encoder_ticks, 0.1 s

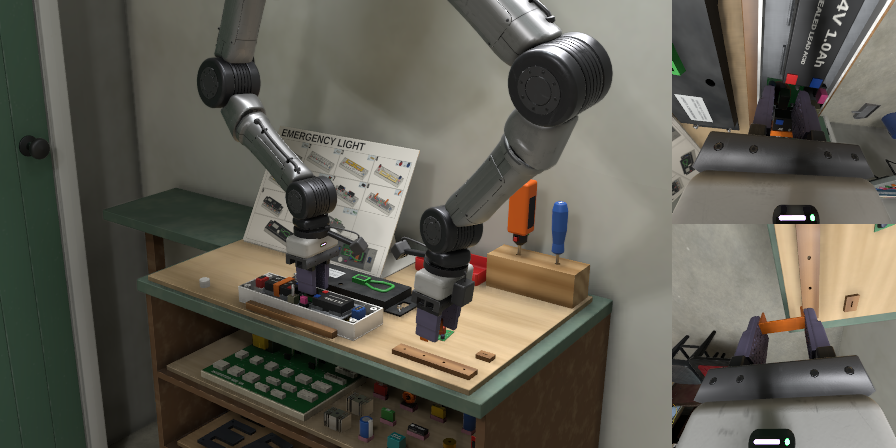R joints 36 45 -124 98 17 -37 -19, 140 -264 109, -6 11 -99, 87 50 0, 46. L joints -14 19 -68 85 -7 -62 12, 44 67 69, 0 0 -100, -87 -50 0, 25. Torso joints 738. Base. Camera -471 -1437 737, 33 89 -33, 93 -36 -1
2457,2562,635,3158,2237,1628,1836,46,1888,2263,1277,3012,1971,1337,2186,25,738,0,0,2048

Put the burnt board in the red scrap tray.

2457,2562,635,3158,2237,1628,1836,36,1889,2260,1277,3001,1972,1346,2186,25,738,0,0,2048
